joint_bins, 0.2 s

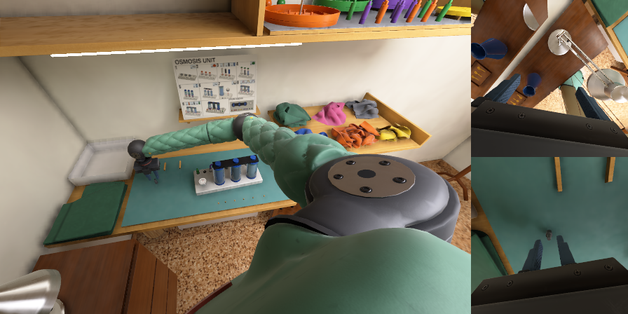R joints 62 30 -85 80 -113 77 80, 842 -122 70, 1 0 -100, -49 -87 -1, 29. L joints 26 106 -21 134 104 -84 38, 470 496 513, 0 0 -100, 0 -100 0, 110. Torso joints 920. Base. Head -43 46. Camera 121 -50 839, 50 -47 -73, -68 -73 1

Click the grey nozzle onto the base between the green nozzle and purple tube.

125 126 127 124 126 124 126 68 128 128 128 128 128 128 128 255 128 128 128 128 128 128
